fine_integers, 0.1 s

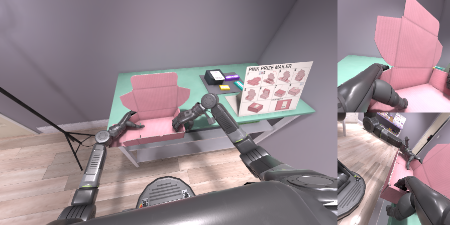R 378 -150 831, -13 5 -99, 13 99 3, 43, tips 16 22 124, 21 79 125, 4 81 125, -12 92 121, -27 90 109. L 495 79 825, 16 -85 -49, -91 7 -42, 73, tips 26 -3 123, 21 -92 126, 4 -92 126, -12 -93 122, -27 -95 107. Base. Head -10 50. Camera 79 -12 1390, 61 -11 -79, -17 -98 1
37765,-15024,83076,-1889,-30026,-640,4295,1572,2195,12369,2087,7864,12510,350,8117,12477,-1233,9202,12149,-2719,9045,10878,49505,7912,82461,14061,-19390,12574,7348,2601,-336,12326,2133,-9190,12559,439,-9178,12562,-1232,-9300,12153,-2724,-9455,10720,0,0,0,-1738,8735

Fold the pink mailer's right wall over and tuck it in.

37800,-15188,82767,-1206,-29638,-911,2793,1572,2995,12269,2087,6964,12510,450,7317,12477,-1234,9042,12149,-2728,9033,10897,49275,7615,81283,14041,-19505,12557,8639,1071,983,12038,2135,-9210,12557,443,-9177,12565,-1234,-9286,12153,-2800,-9487,10653,-1,0,-1,-1731,8733
